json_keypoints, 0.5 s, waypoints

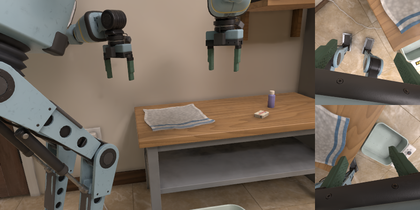R 438 -399 696, 1 0 -100, -2 -100 0, 79. L 294 -37 669, 1 0 -100, 0 -100 0, 110. Camera -341 -722 822, 75 60 -29, 61 -79 -6
{"right": {"points": [437.1, -399.1, 816.4, 439.0, -349.6, 696.5, 437.4, -448.3, 696.3]}, "left": {"points": [293.2, -36.6, 788.6, 294.2, -101.5, 668.6, 294.1, 28.5, 668.7]}}

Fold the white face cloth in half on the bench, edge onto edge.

{"right": {"points": [420.8, -198.0, 789.6, 444.5, -177.6, 670.8, 434.5, -228.6, 671.5]}, "left": {"points": [219.0, -43.2, 745.0, 242.9, -103.2, 624.8, 239.0, 26.6, 629.5]}}
